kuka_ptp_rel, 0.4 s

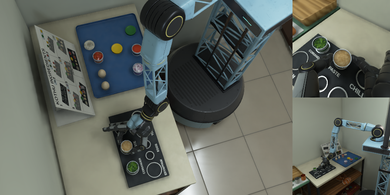R joints -4 77 13 99 5 -41 71, 801 209 72, 68 19 -71, 27 -96 0, 47, tips 0 -34 176, 30 126 155, 0 37 178, -30 126 156. Torso joints 826. Camera 1029 518 1702, -25 -26 -93, -81 59 6

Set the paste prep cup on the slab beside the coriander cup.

PTP_REL {A1 -0.60, A2 1.75, A3 -0.72, A4 -1.49, A5 -0.63, A6 -0.31, A7 0.97}
GRIP(32.1)
